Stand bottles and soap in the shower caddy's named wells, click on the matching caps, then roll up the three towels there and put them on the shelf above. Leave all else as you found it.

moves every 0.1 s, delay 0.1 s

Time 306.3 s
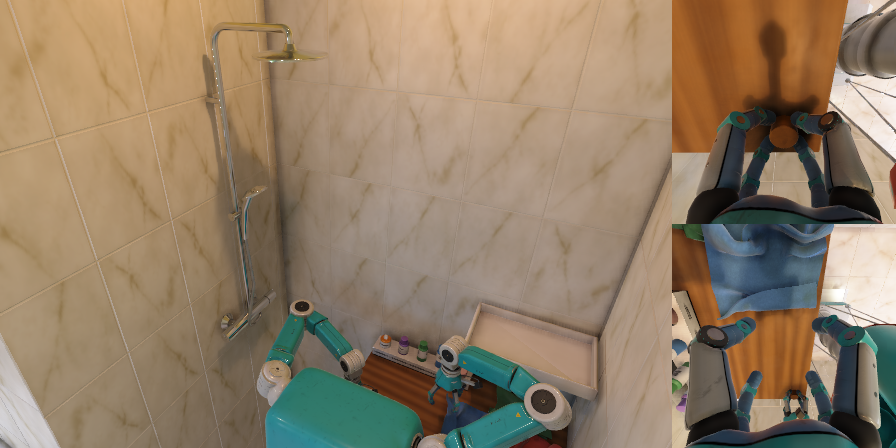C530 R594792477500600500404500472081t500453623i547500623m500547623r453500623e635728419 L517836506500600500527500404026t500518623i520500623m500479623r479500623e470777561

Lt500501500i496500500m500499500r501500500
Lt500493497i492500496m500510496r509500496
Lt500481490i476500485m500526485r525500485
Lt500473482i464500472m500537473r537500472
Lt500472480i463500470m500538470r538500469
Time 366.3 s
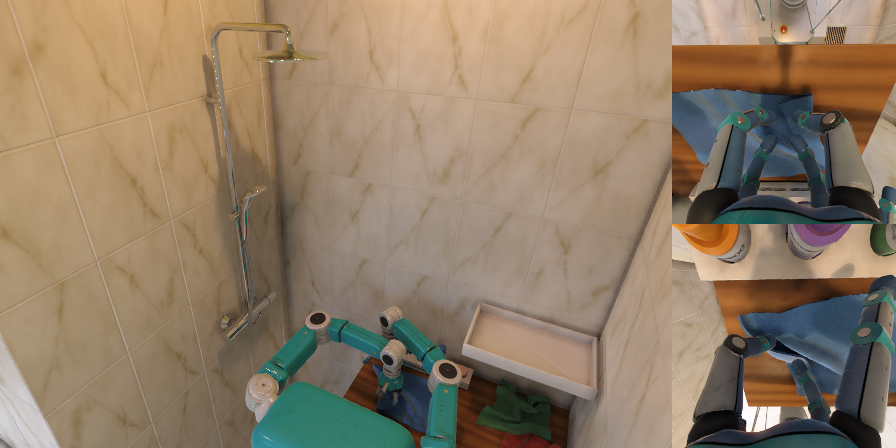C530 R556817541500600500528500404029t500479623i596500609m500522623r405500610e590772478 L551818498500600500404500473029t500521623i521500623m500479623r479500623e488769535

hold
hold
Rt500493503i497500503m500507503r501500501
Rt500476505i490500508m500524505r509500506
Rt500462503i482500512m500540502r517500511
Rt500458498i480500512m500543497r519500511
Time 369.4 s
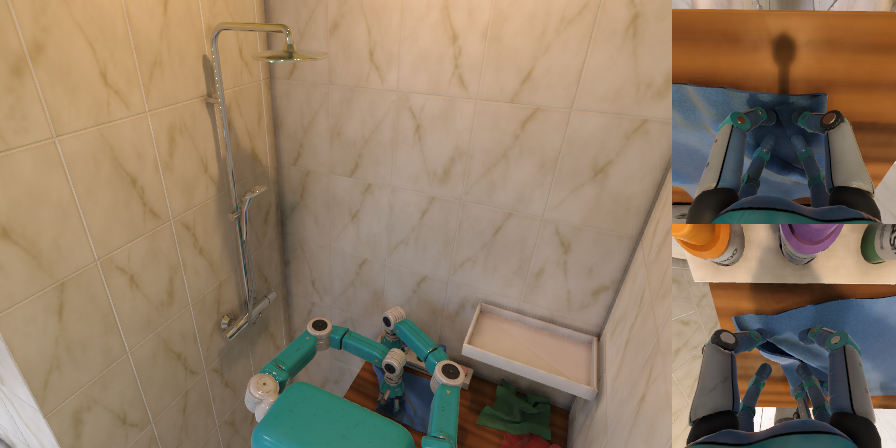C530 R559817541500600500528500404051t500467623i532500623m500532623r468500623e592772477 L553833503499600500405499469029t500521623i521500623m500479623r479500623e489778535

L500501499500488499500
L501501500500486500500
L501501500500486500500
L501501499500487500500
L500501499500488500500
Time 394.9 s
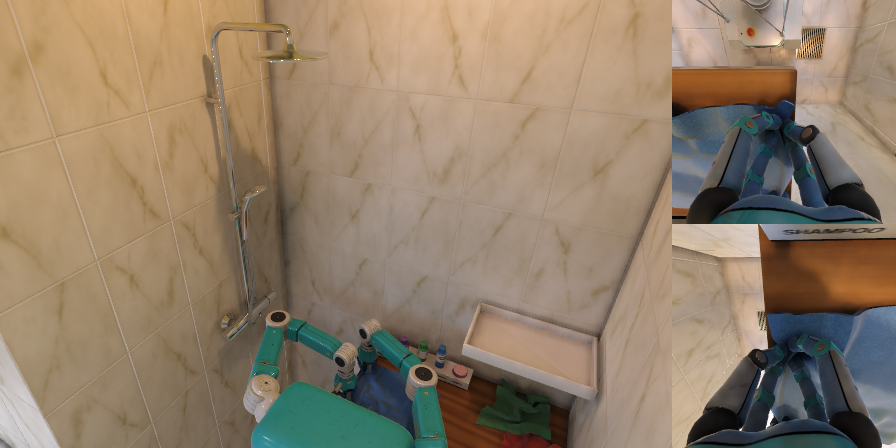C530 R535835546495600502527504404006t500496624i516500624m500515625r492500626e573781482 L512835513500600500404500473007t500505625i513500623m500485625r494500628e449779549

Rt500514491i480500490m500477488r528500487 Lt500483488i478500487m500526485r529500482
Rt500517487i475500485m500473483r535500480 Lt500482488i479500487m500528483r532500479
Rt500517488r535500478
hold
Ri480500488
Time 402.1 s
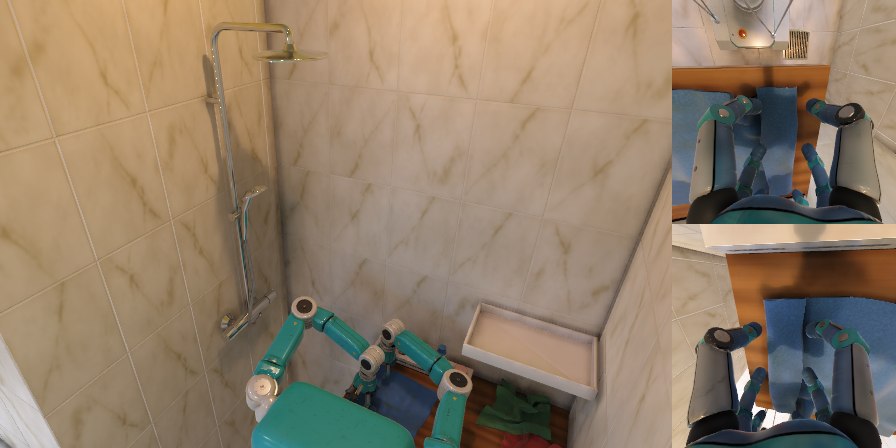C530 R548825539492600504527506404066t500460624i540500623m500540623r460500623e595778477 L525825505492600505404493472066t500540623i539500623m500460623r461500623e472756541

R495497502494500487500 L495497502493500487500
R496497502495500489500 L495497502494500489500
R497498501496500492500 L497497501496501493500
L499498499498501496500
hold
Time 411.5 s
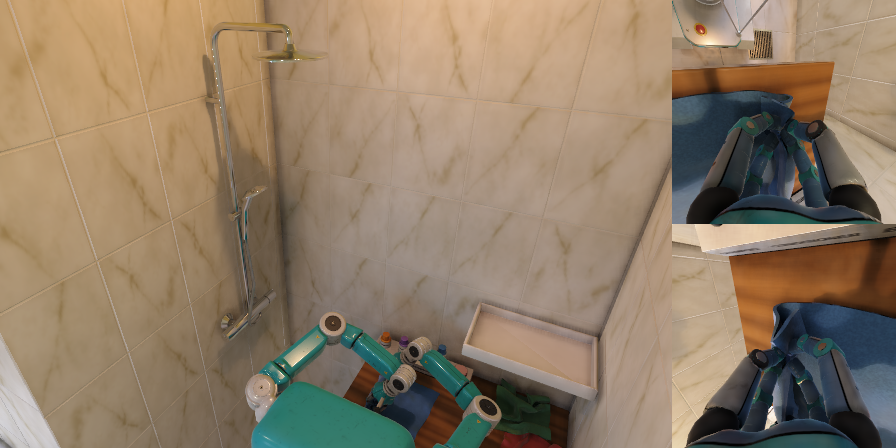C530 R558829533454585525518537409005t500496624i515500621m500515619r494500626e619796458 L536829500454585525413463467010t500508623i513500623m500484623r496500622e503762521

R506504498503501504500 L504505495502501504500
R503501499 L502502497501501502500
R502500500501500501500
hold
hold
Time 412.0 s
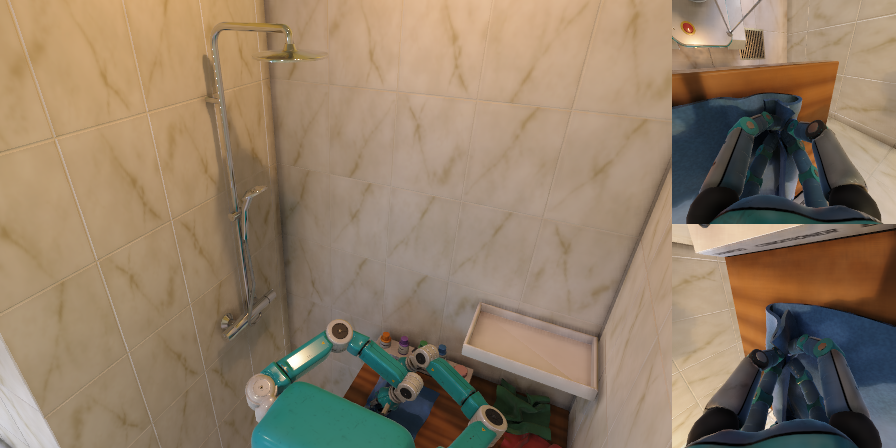C530 R559831532450582528516541410005t500496624i514500621m500515619r494500626e621799455 L538831499450582528415459467010t500508623i513500623m500484623r496500622e505763518

R502498499500500499500 L501500497500500499500
R504498498499500498500 L503500496499500498500
R506499497499500497500 L505500495498500497500
R507500496498501496500 L506501495498500496500
R507500496 L506501495498500497500
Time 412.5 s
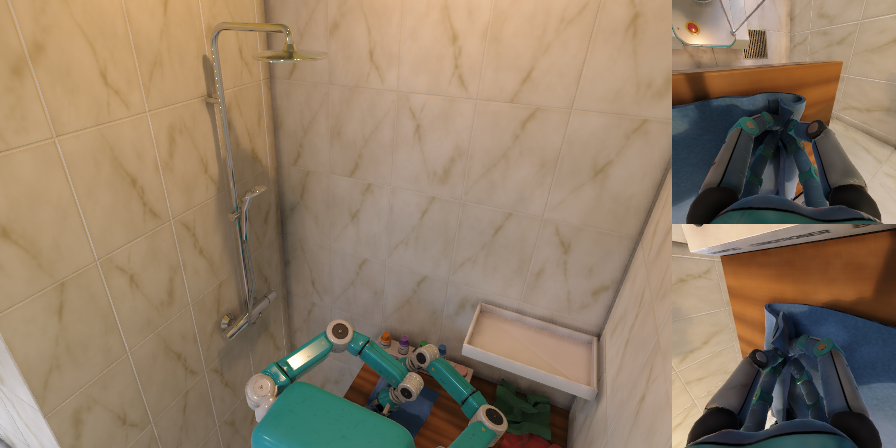C530 R561832531453584526518538409005t500496624i515500621m500515619r494500626e622797455 L540832498453584526413462467010t500508623i513500623m500484623r496500622e506764518

R505499498499500498500 L504500496499500498500
R503499499 L502500498499500498500
R501498499500500499500
L500499498
hold
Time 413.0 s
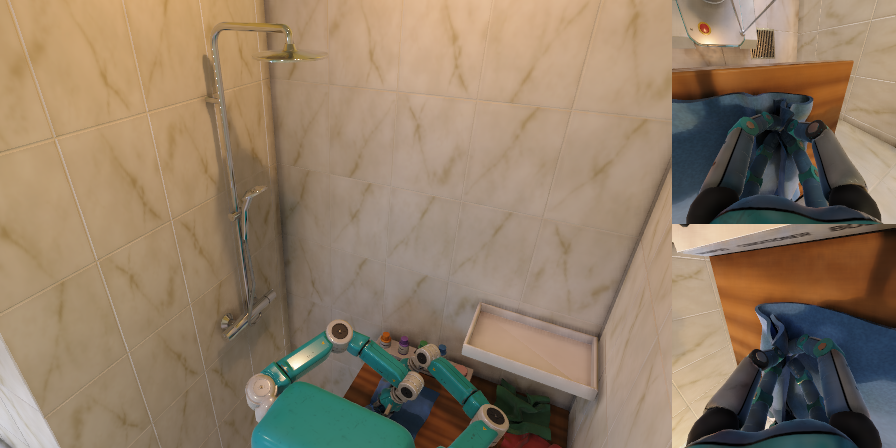C530 R563832530455586525518536409005t500496624i515500621m500515619r494500626e622797455 L541832497455586525413464468010t500508623i513500623m500484623r497500622e505764518

Rt500519487i481500489r529500480 Li476500485
Rt500512491i486500493m500491496r520500486 Lt500490493i482500490m500516491r511500491
Rt500497497i496500499m500497501r502500494 Lt500501497i495500496m500506497r497500498
Rt500486500i502500502m500503504r489500497 Lt500509499i504500499m500499500r487500501
Rt500486499i503500502r488500497 Lt500510500i505500500m500498500r486500502
Rt500488499i503500501m500503502r487500498 Lt500509501i505500501m500498501r486500503
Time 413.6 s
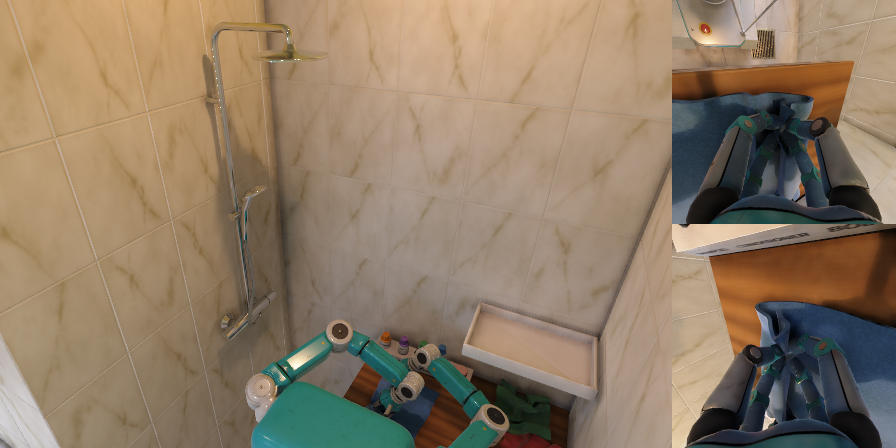C530 R563832530455586525518536409015t500488623i516500622m500517622r490500623e622797455 L541832497455586525412464468016t500513622i515500622m500484623r490500621e506764518

Rt500495500m500501501r493500500 Li503500501r492500502
Rt500499500i501500500r498500501 Lt500501500r498500500
Ri498500499m500497499 Lt500499500r501500500
Rt500506498i491500497m500490496r508500497 Lt500499500i498500499m500502499r502500499
Rt500510496i485500494m500485493r513500494 Lt500496498i493500497m500508496r507500497
Ri487500494r512500494 Lt500493497i489500495m500512495r510500495
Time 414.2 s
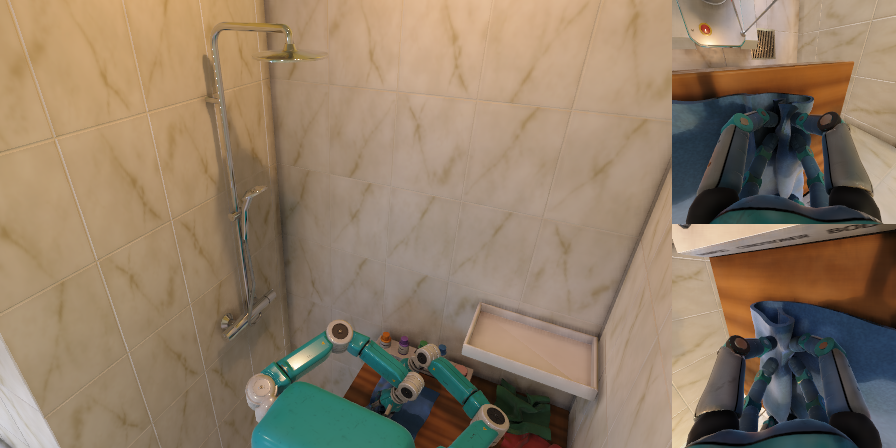C530 R563832530455586525518536409016t500484622i514500622m500513622r485500622e622797455 L541832497455586525412464468022t500518623i517500623m500483623r482500623e506764518

Rt500503499i494500498m500493497r505500498 Lt500495498i492500497m500509497r508500497
Rt500501500i497500499m500496498r502500499 Lm500505498
Rt500499500i499500500m500497499r500500501 Lt500499500i498500500m500503499r503500500
R500498500t500499500i500500501m500498499 Lt500500501i499500500m500502499r502500499
R501495499499500498500t500494501i506500501m500504501r494500501 L500495498499500498500t500505501i506500501m500496501r496500501
R501491499497500495500t500485502i517500502m500515502r485500502 L501491498498500495500t500515502i517500503m500484502r486500502
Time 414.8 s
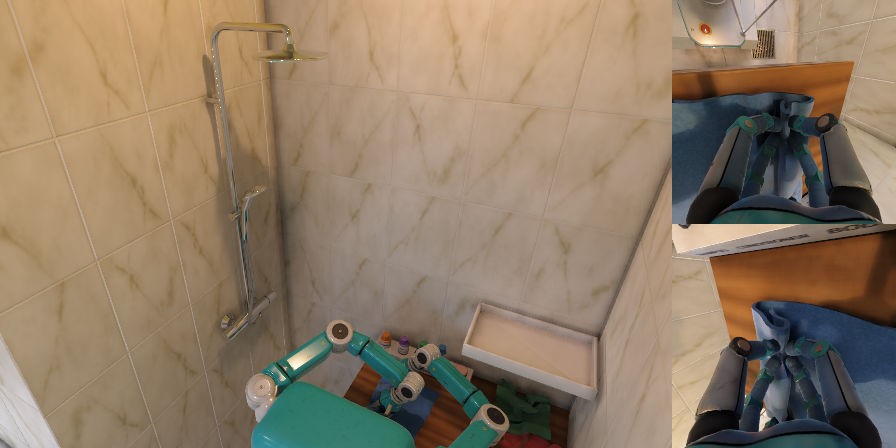C530 R563831530457587524519535408018t500483622i514500622m500514622r485500622e622796455 L542831497457587524412465468017t500517622i514500621m500486622r484500622e505764518

R502487499496500491500t500480502i523500502m500522502r478500502 L501486498496500492500t500520501i523500502m500477502r479500502
R501484499494500489500t500484501i520500501m500520501 L501484498494500489500t500516500i520500501m500480501r481500501
R499486500493500488500 L499487499493500488500t500509500r488500500
R496492501493500487500 L496491501493500488500
R494495502494500487500 L495494502493500488500
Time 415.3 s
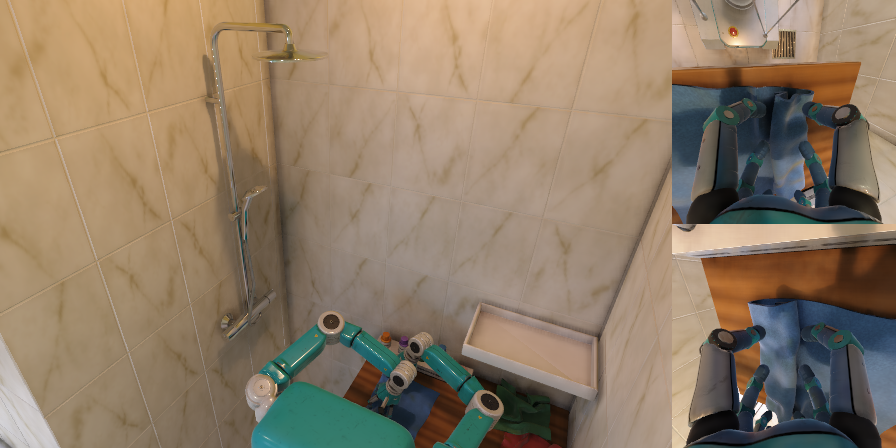C530 R564826530473595514524521405058t500464623i535500623m500535623r465500624e617785463 L542826496474595515407479471058t500536623i536500623m500465623r464500623e496759527

R493495502494500488500 L493495503494500488500
R493496503494500488500 L492495503494500488500
R492496503494500487500 L492496503493500488500
R492496503493500487500 L493496504493500488500
R492496503493500488500 L492496504493500488500
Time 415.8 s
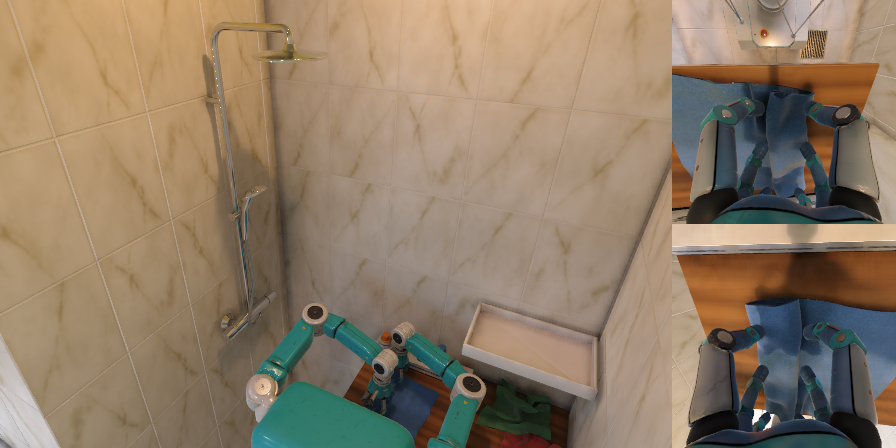C530 R560824532498600501527501404059t500464623i536500623m500536623r464500624e604777472 L538824498498600501404499472059t500536623i536500623m500464623r464500623e482761537

R492496503494500488500 L492496503494500488500
R492497503494500488500 L492496503494500488500
R494497503495500490500 L494496502495500490500
R496497502497500493500 L496498502496500494500
L499498500498500497500
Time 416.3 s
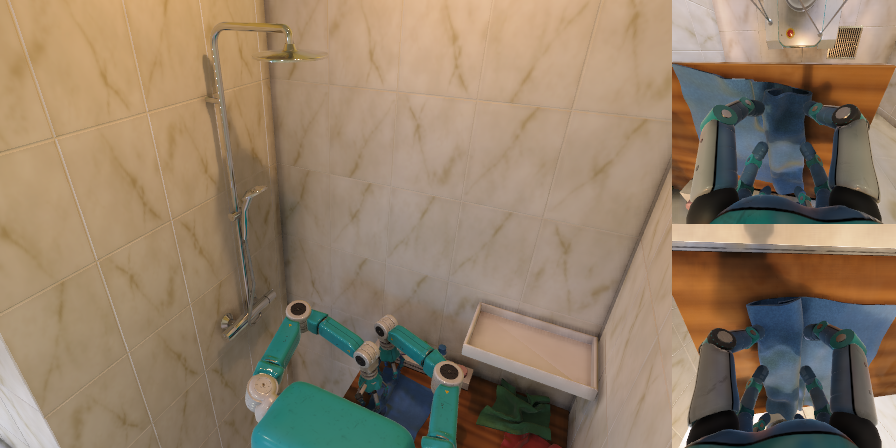C530 R558823533515599492526488404059t500464623i536500623m500536623r464500624e590773478 L536823500515599492405512472059t500536623i536500623m500464623r464500623e468764544

hold
R499499499
L499499500
hold
hold
R501499498501499503500t500496500i503500500m500503500r496500500 L502500499502500503500t500503500i503500500m500496500r497500500
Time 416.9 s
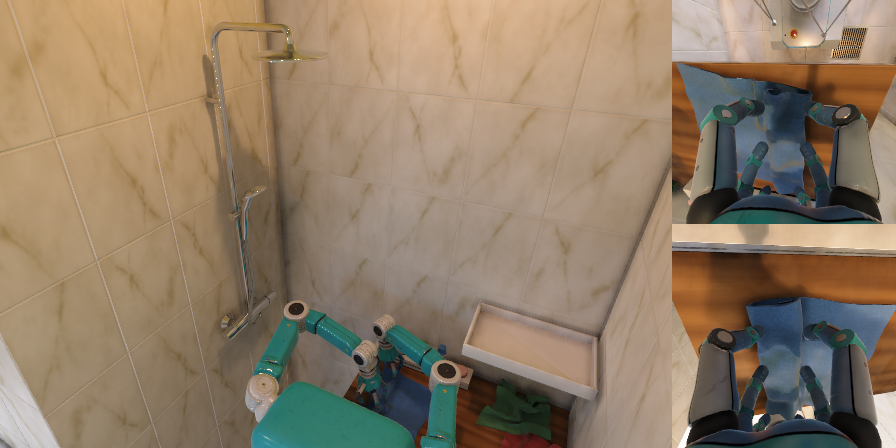C530 R558823533515599492526488404059t500464623i536500623m500536623r464500624e590773478 L536823500515598492405512472059t500536623i536500623m500464623r464500623e468764544

R503500498503500506500 L504501498503500506500
R506502497505500509500t500497500i503500500 L507502497505500509500t500503500m500497500
R506504496507500512500 L508504497507500512500
R507504495507500514500 L508504497508500514500
R508503494507500514500 L509504497508500514500e533493481
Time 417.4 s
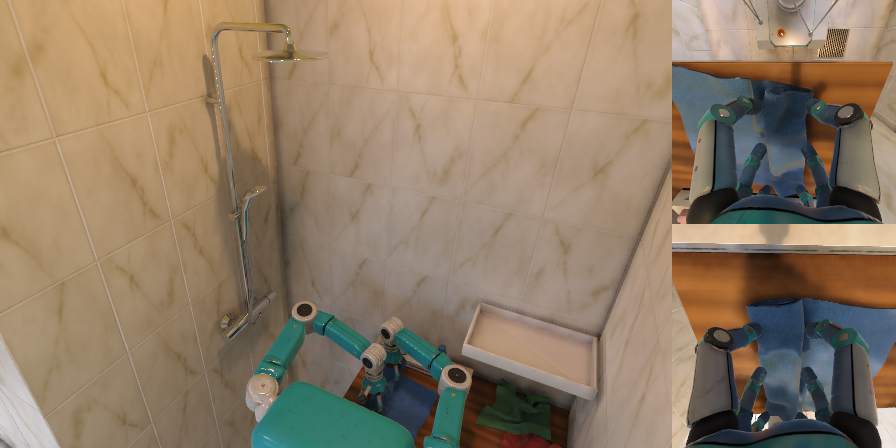C530 R559825532500600500527500404065t500460623i539500623m500539623r461500624e603777473 L538825499500600500404500472065t500539623i539500623m500461623r461500623e481762538

R507503495508500514500 L508505498507500513500e531494480
R506505496507500513500 L508506497507500513500
R504509497505500510500 L506509498505500510500
R502512498503500506500 L504513498503500505500
R501512499 L501512500502500502500
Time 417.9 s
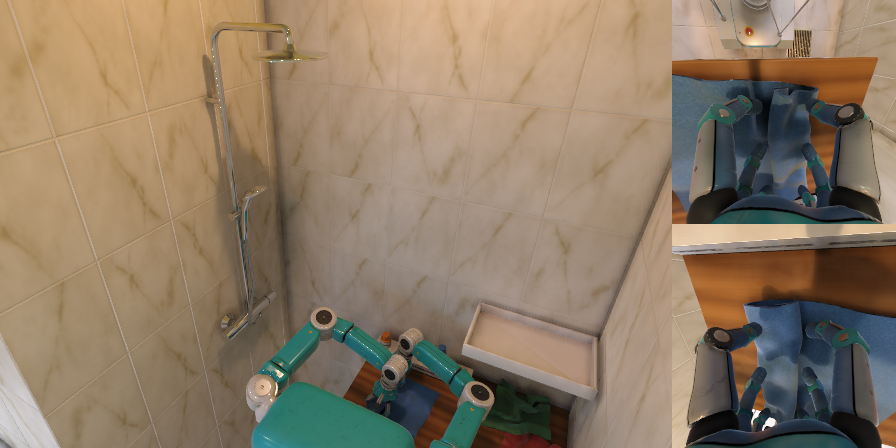C530 R562829531478597512525518405065t500460623i539500623m500539623r461500624e614786465 L542829499478597512406482471065t500540623i539500623m500461623r461500623e494762529

R500508499 L500508499
R499504499 L499504499
hold
hold
hold
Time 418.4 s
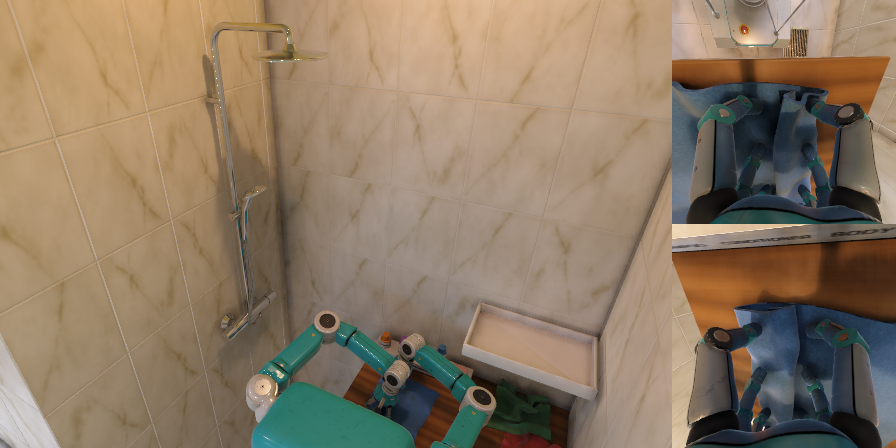C530 R562833531477597513525518405065t500460623i539500623m500539623r461500624e614787464 L542833499477596513406482471065t500540623i539500623m500461623r461500623e495763529

R498498500 L498498500
R496498501 L496498501
R493499503 L494499503
R492499504 L492499504
R491498504 L490499504
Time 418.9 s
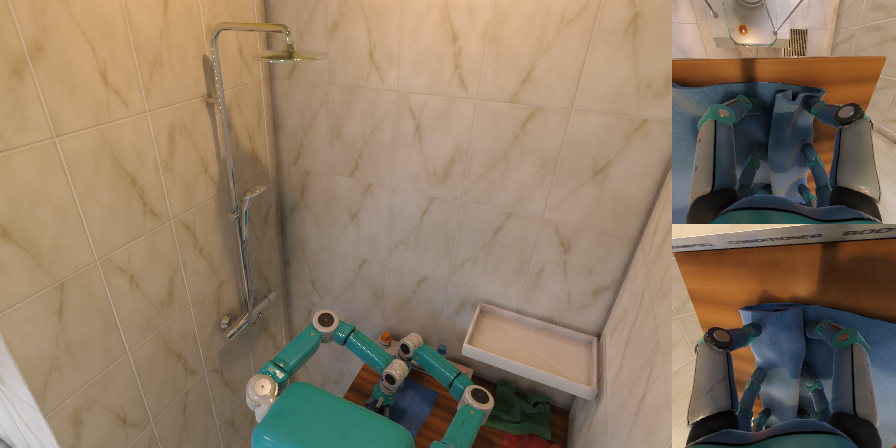C530 R560833532477597513525518405065t500460623i539500623m500539623r461500624e612787466 L539833500477597513406482471066t500540623i539500623m500460623r461500623e493763530

R490498504 L490499504
R490498504 L491499504
R491498504 L491498504
R493499503 L493498503
R495499502 L495499502
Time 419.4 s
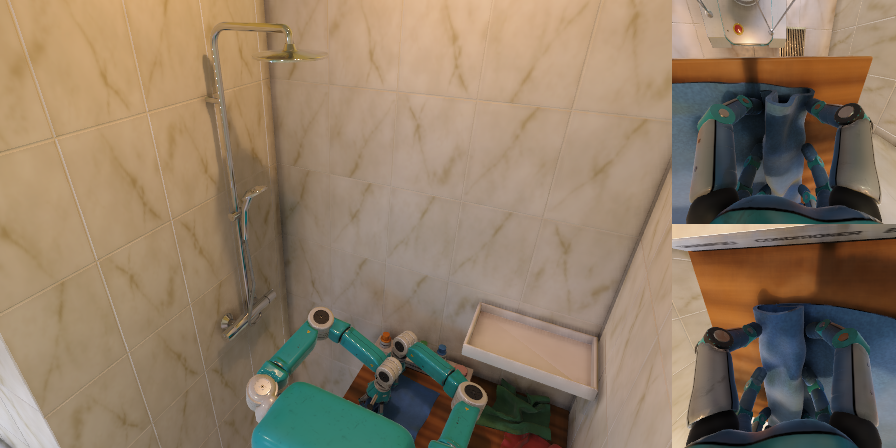C530 R556833534477597513525518405065t500460623i539500623m500539623r461500624e608787469 L535833503477597513406482471066t500540623i539500623m500460623r461500623e489763533

L497499501
hold
R499498499
hold
Rt500497500i504500500m500504500r496500500 L500498499500500499500t500503500i504500500m500496500r496500500
R499499500499500498500 L499498499499500497500
R498498500497500495500i503500500 L498498499497500495500t500503500m500497500
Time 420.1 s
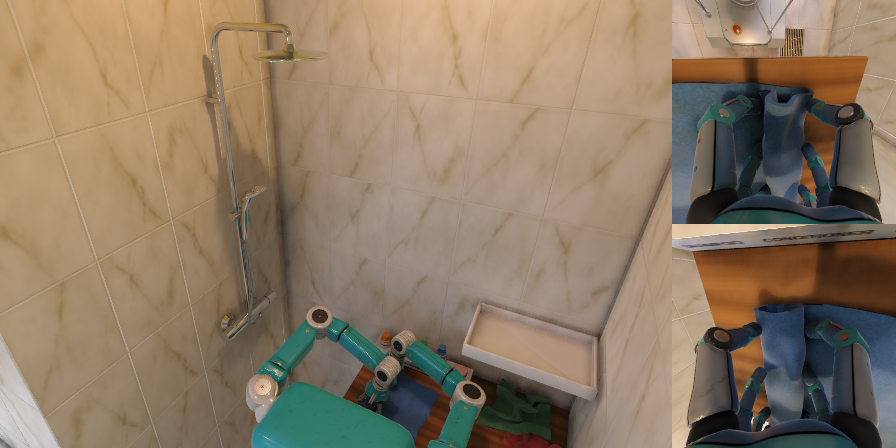C530 R555833535478597512525518405068t500459623i541500623m500541623r459500624e607787470 L535833503478597513406483471068t500541623i541500623m500459623r459500623e487762534

R496498501496500491500 L496498500495500492500
R496498501494500489500 L496498501494500489500
R496499501493500488500 L496499501494500488500
R497500501493500487500 L496500500493500487500
R498501500494500487500 L497500500493500487500
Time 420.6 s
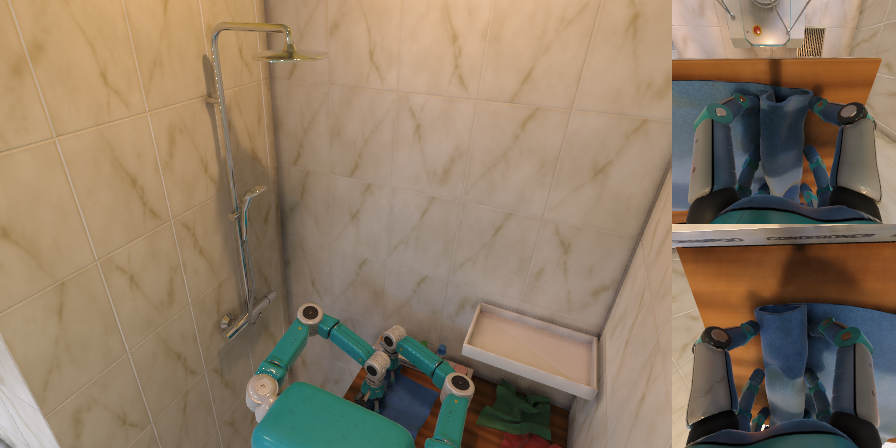C530 R554833535495600502527503404072t500457623i543500623m500543623r457500624e596781476 L533833503496600503404496472072t500543623i543500623m500457623r457500623e475765541

R498502500494500487500 L498501500493500487500
R498503500493500487500 L499502500493500488500
R498502500494500488500 L498502500494500488500
R498501500495500490500 L498501500495500490500
R499500499497500493500 L499501500496500493500
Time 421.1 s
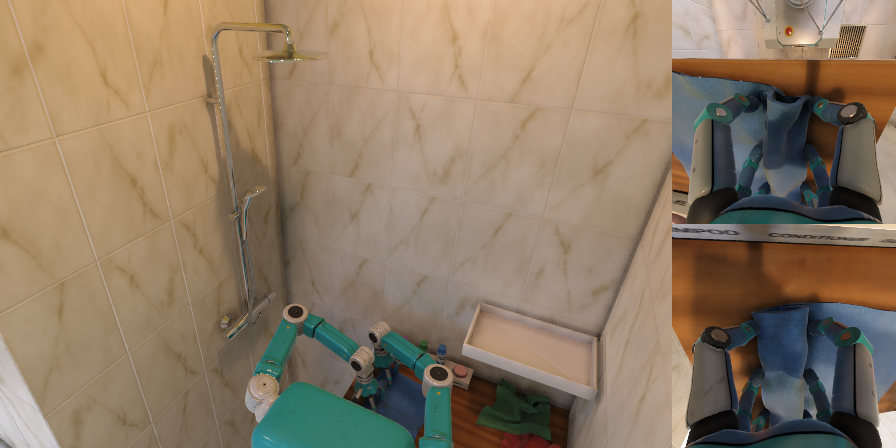C530 R553834536517598490526486404072t500457623i543500623m500543623r457500624e581778481 L533834503518598490405515472072t500543623i543500623m500457623r457500623e462771546

R500501499498500496500
hold
hold
Rt500504500i496500500m500496500r504500500 Lt500496500i496500500m500504500r504500500
Rt500505500i495500500m500495500r505500500 Lt500495500i495500500m500505500r505500500
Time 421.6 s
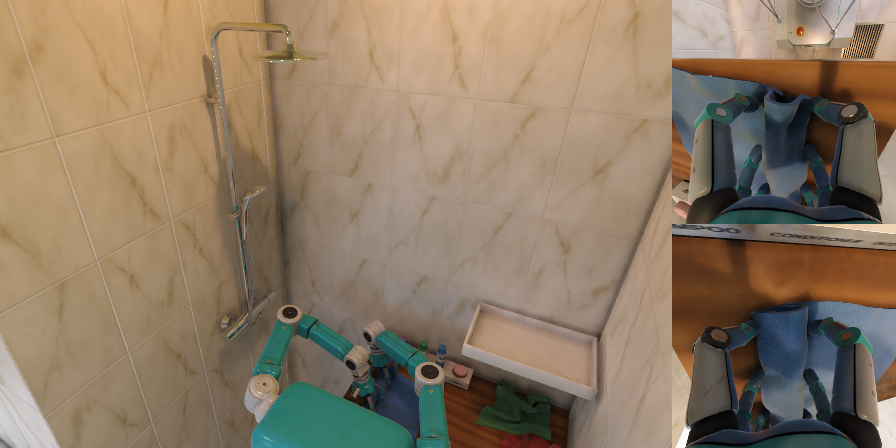C530 R553834536522597487525482405071t500458623i542500623m500542623r457500623e579778481 L533834503522597487406518471072t500543623i542500623m500458623r458500623e460772547

Rt500505500i495500500m500495500 Lt500495500m500505500
Rt500505500i495500500m500495500r505500500 Lt500495500i495500500m500505500r505500500
Rt500505500i495500500m500495500r505500500 Lt500495500i495500500m500505500r505500500
Rt500505500i495500500m500494500r505500500 Lt500495500m500505500r505500500
Rt500505500i495500500m500494500r505500500 Lt500495500i495500500m500505500r505500500
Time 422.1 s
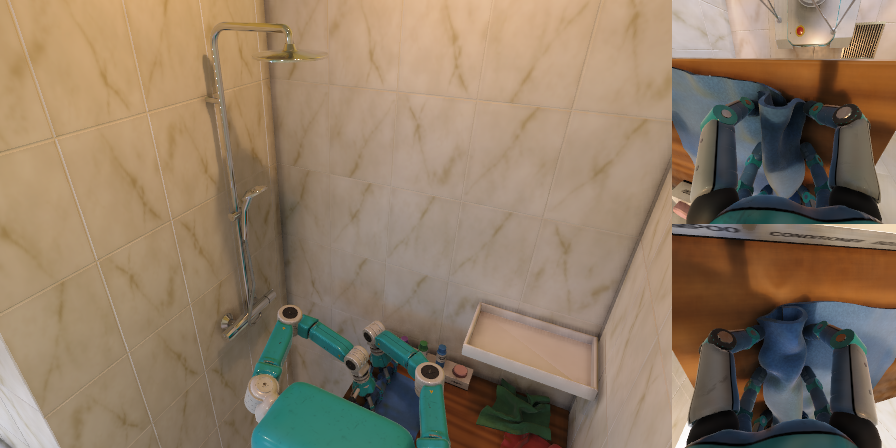C530 R553834536522597487525482405056t500466623i535500623m500535624r463500623e579778481 L533835503522597487406518471057t500535623i535500623m500465623r465500623e460772547

Rt500506500i495500500m500494500r505500500 Lt500495500i495500500m500505500r505500500
Rt500505500i495500500m500494500r505500500 Lt500495500i495500500m500505500r505500500
Rt500505500i495500500m500494500r505500500 Lt500495500i495500500m500505500r505500500
Rt500505500i495500500m500494500r505500500 Lt500495500i495500500m500505500r505500500
Rt500505500i495500500m500494500 Lt500495500i495500500m500505500r505500500
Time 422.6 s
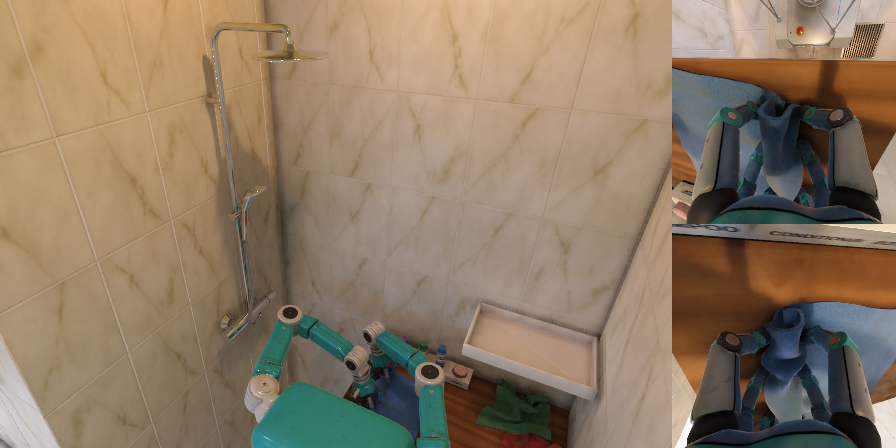C530 R553834536522597487525482405040t500474623i528500623m500527624r469500623e579778481 L533835503522597487406518471042t500527623i529500623m500472623r471500623e460772547

Rt500505500i495500500m500494500r504500501 Lt500495500i495500500m500505500r505500500
Rt500505500i495500500m500494500r504500501 Lt500495500i495500500m500505500r505500500
Rt500506500i494500500m500493499r505500500 Lt500495500i495500500m500506500r505500500
Rt500506500i494500500m500493499r506500500 Lt500495500i495500500m500506500r505500500
Rt500506499i493500499m500493499r506500499 Lt500495500i495500500m500506500r505500500
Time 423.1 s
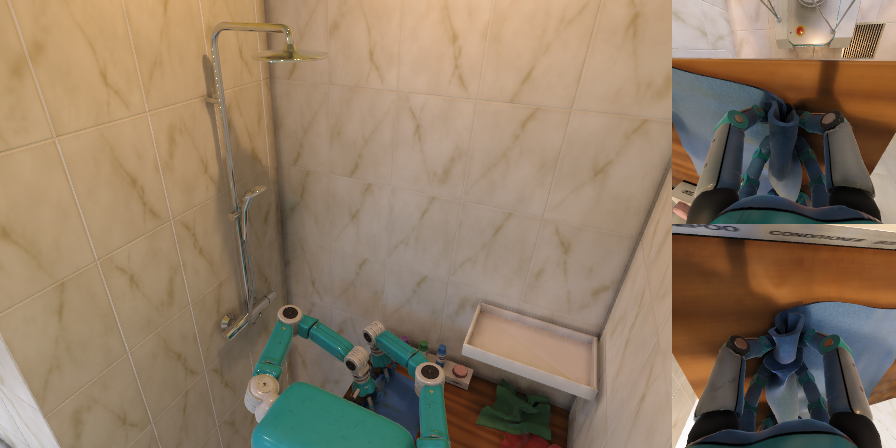C530 R553834536522597487525482405025t500482624i523500624m500520624r474500624e579778481 L533835503522597487406518471027t500519623i522500623m500479624r478500623e460772547

Rt500506499i492500499m500493499r506500499 Lt500495500i494500500m500506500r506500500
Rt500506500i492500499m500493499r506500500 Lt500495500i494500500m500507500r506500500
Ri494500499m500497499 Lt500494499i493500499m500507499r506500499
Rt500507499i497500498r506500499 Lt500494499i492500499m500508498r507500499
Rr508500499 Lt500493499i492500499m500509498r508500499
Rt500506497i491500496m500493497r507500497 Lt500498499i491500498m500506498
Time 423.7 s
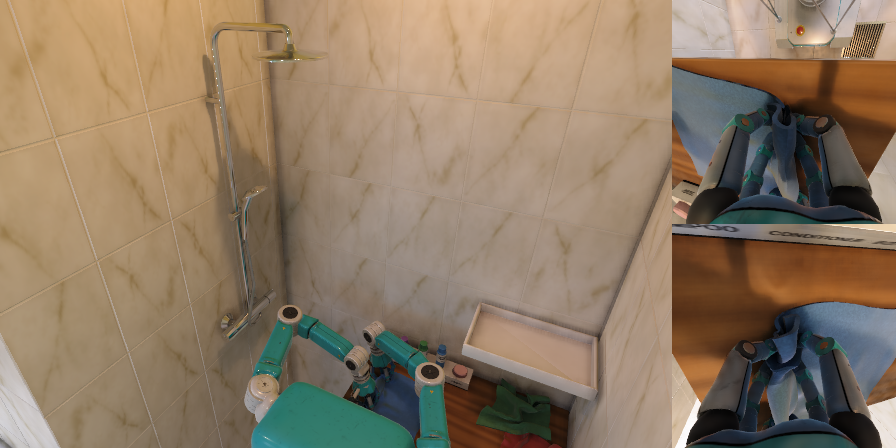C530 R553834535522597487525482405018t500487625i521500624m500519624r477500625e579778481 L533834503523597488406518471018t500515625i518500625m500483625r482500625e460772547

Rt500509495i484500494m500486494r513500494 Lt500494497i491500496m500509496r508500496
Rt500513493i478500491m500481491r519500491 Lt500489494i484500492m500516492r515500492
Rt500513492i479500490m500482491r519500491 Lt500484492i478500488m500522488r521500488
Rt500513493 Lm500522488
Rr516500493
Lr519500490
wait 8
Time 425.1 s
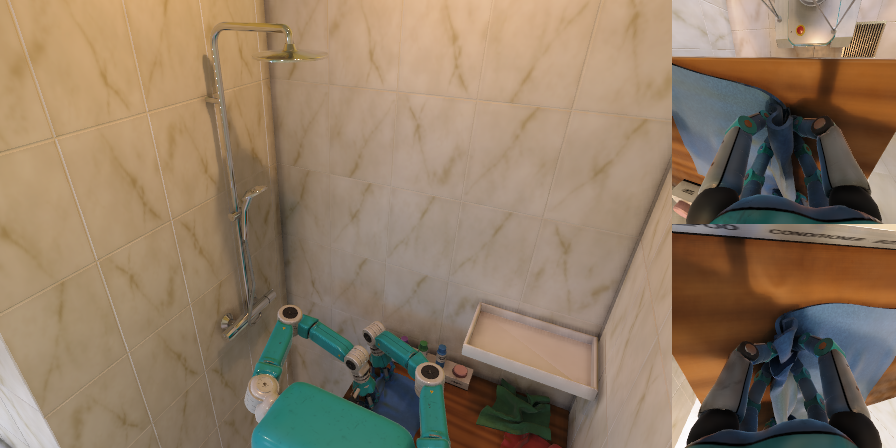C530 R553834535522597487525481405010t500489623i518500624m500513622r481500622e579778481 L533834503523597488406518471013t500513623i516500624m500486624r485500623e460772547

L499500499
hold
hold
R500499499
hold
L500500499
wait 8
Le499510501
Le499518501
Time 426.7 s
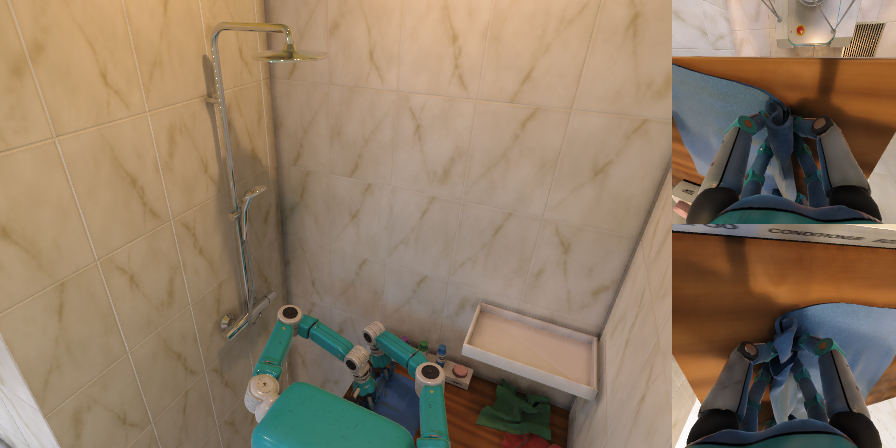C530 R553834535522597487525482405010t500489623i518500624m500513622r481500622e579778481 L533834504523597488406518471013t500513623i516500624m500486624r485500623e460773547

R499499500501500501500 L499499499e500518500
R499497500502500503500 L499498499502500503500e505507499
R500495499503500506500 L499496499503500506500
R501492499505500510500 L499493498505500509500
R501490500507500513500 L499492498506500511500
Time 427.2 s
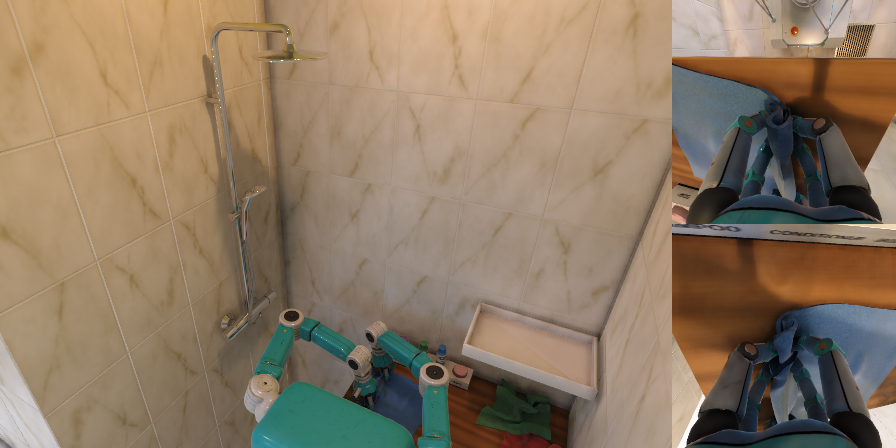C530 R553833535514599492526488404010t500489623i517500624m500512622r482500622e585778480 L533833504515599492405512472013t500513623i516500624m500486624r485500623e464775546

R501488500508500514500 L499491497507500512500
R501489500508500514500 L499492497507500512500
R502490500507500514500 L500492497507500512500
R504492499507500514500 L501493496506500513500
R505494499508501514500e527515486 L502495496506500513500e527484485
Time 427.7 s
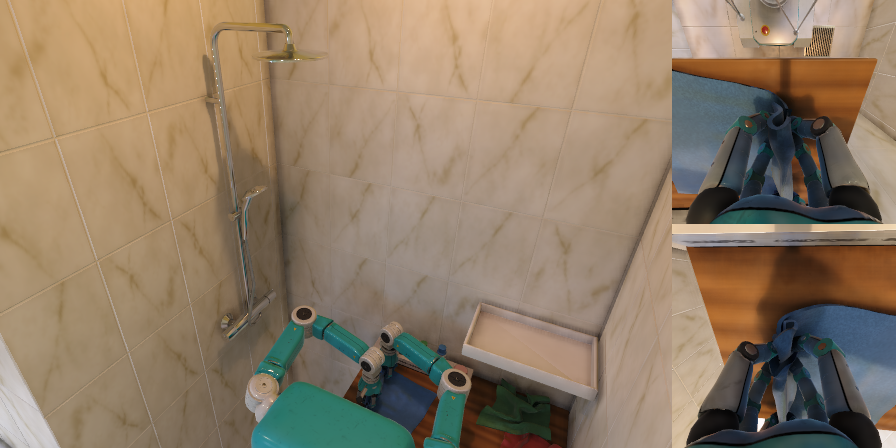C530 R553829535489599505527508404009t500489623i517500623m500512622r481500622e601781474 L533830504493600504404494472012t500512623i515500624m500486624r486500623e477768541

R505495499508501514500 L503497496507500512500e527484484
R506497498508500514500 L503498495507500512500
R506497498508500514500 L503499495506500513500
R506498498508500514500 L503499495506500513500
R506499498508501514500 L504500494507500513500
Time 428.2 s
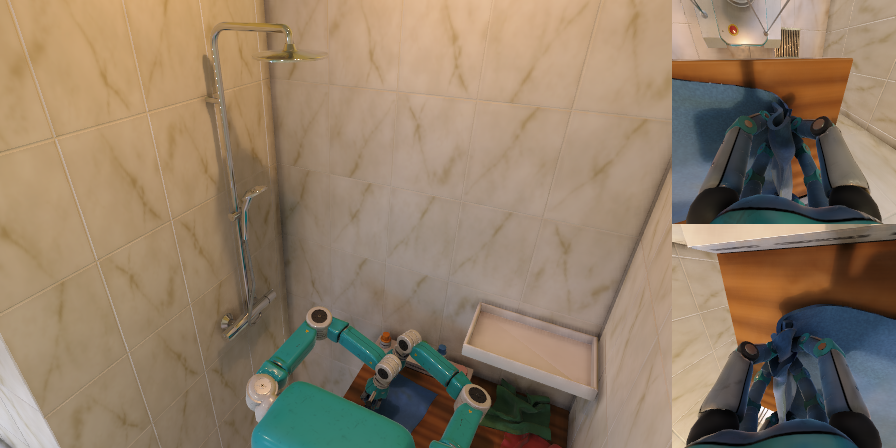C530 R555828534464591519522528407009t500489624i517500623m500512622r481500622e613790465 L534829503470594516408476470012t500512623i515500624m500486624r487500623e491763532

R507500498508501514500 L505501494507500512500e525507482
R509501498508500514500 L506502494506501512500
R510503498508500514500 L506504493506500513500
R509503497508501513500 L506505493506500512500
R507503498506501510500 L505505494505500509500
